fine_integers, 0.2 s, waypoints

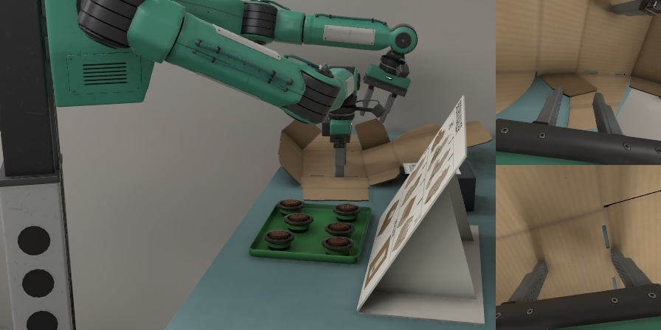R 593 108 895, 0 0 -100, -33 -94 0, 91. L 725 261 980, -33 9 -94, -91 24 34, 43. Base. Camera 38 -1740 1475, 17 94 -29, 98 -18 -2
59341,10796,89475,30959,-5328,34,9092,72478,26110,98043,17746,-23011,-4039,4317,0,0,0

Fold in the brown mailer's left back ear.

59353,10475,87312,30992,-5480,54,9100,69984,26811,96892,17559,-22771,-4357,4243,-19,-4,3
